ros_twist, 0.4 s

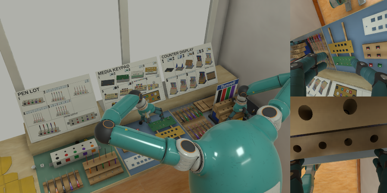R 347 -396 56, -2 -2 -100, -7 -100 3, 126, tips 0 -81 142, 12 80 143, -12 80 143. L 421 160 235, 1 -50 -86, 34 82 -47, 50, tips 0 34 145, 12 -33 147, -12 -32 146. Base. Camera -508 685 1259, 70 -35 -63, -44 -90 0

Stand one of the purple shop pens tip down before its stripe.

right_twist: {linear: {x: -0.047, y: 0.003, z: 0.085}, angular: {x: 0.02, y: 0.04, z: -0.02}}
right_gripper: {position: 0.126}
right_thumb: {thumb_x: 0.000, thumb_y: 0.000, thumb_z: 0.000}
right_index: {index_x: 0.000, index_y: 0.000, index_z: 0.000}
right_middle: {middle_x: 0.000, middle_y: 0.000, middle_z: 0.000}
left_twist: {linear: {x: 0.000, y: 0.000, z: 0.000}, angular: {x: 0.00, y: 0.00, z: 0.00}}
left_gripper: {position: 0.050}
left_thumb: {thumb_x: 0.000, thumb_y: 0.000, thumb_z: 0.000}
left_index: {index_x: 0.000, index_y: 0.000, index_z: 0.000}
left_middle: {middle_x: 0.000, middle_y: 0.000, middle_z: 0.000}
cmd_vel: {linear: {x: 0.000, y: 0.000}, angular: {z: 0.000}}
